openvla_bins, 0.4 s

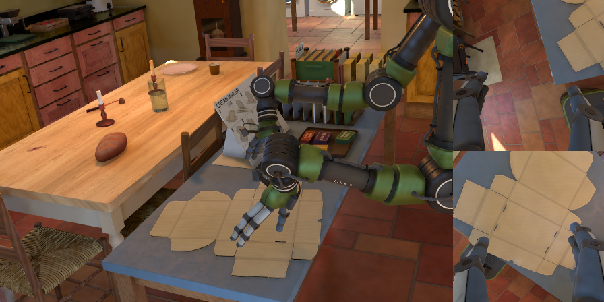R 104 46 1591, -15 90 41, -34 -44 83, 126, tips 0 -75 146, 12 74 147, -12 74 147. L 79 189 1200, -36 82 44, 70 -7 71, 126, tips 0 75 145, 12 -74 147, -12 -74 147. Base. Camera 915, -11 -91 -41

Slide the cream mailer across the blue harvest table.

136 110 149 126 163 151 255 128 128 128 128 128 128 128 128 128 134 96 209 142 106 81 255 128 128 128 128 128 128 128 128 128 128 128 128
